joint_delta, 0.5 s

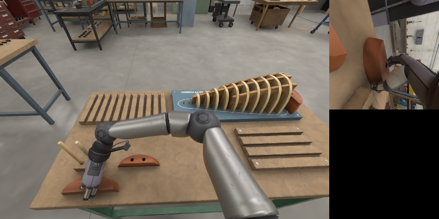R joints 92 -3 79 87 -40 -60 -120, 273 243 22, -4 50 -87, -100 -4 3, 54, tips 12 6 105, 20 73 106, 5 72 106, -8 34 56. Torso joints 719. Base. Camera 131 -3 533, 69 -2 -72, -3 -100 0

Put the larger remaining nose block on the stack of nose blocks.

R500500500500500500500494t500500500i500492500m500497500r500500499 B500500500
